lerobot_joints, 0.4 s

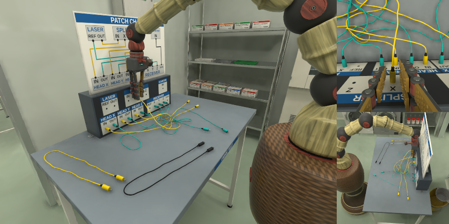R joints 7 31 20 66 -1 60 8, 753 -85 160, 6 -2 -100, 25 97 0, 25. Torso joints 204. Base. Camera 295 605 418, 36 -84 -40, -92 -39 -2
{"j1.pos": 6.6, "j2.pos": 30.6, "j3.pos": 19.8, "j4.pos": 65.8, "j5.pos": -0.5, "j6.pos": 59.7, "j7.pos": 7.9, "grip.pos": 19, "t1.pos": 203.5, "forward.pos": 0.0, "left.pos": 0.0, "turn_left.pos": 0.0}

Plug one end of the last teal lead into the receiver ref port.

{"j1.pos": 8.2, "j2.pos": 18.6, "j3.pos": 24.6, "j4.pos": 78.7, "j5.pos": 1.4, "j6.pos": 53.9, "j7.pos": -15.9, "grip.pos": 19, "t1.pos": 203.5, "forward.pos": 0.2, "left.pos": -0.1, "turn_left.pos": 0.0}
